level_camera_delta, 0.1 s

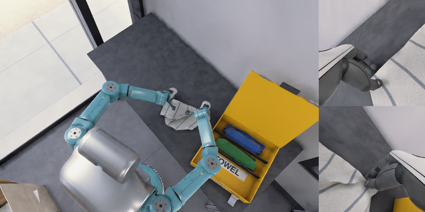R 219 1314 510, 0 100 0, 48 0 88, 0, tips 15 39 125, 21 51 126, 7 53 126. L 27 1316 604, 0 100 1, -51 0 -86, 28, tips 15 -25 124, 21 -68 126, 4 -68 126. Base. Camera 1339, -4 92 39, 100 4 0

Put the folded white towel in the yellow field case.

R500500500t505534484i497477489m498488494 L498504498499500499501t500500500i500500500m500500500 B500500500
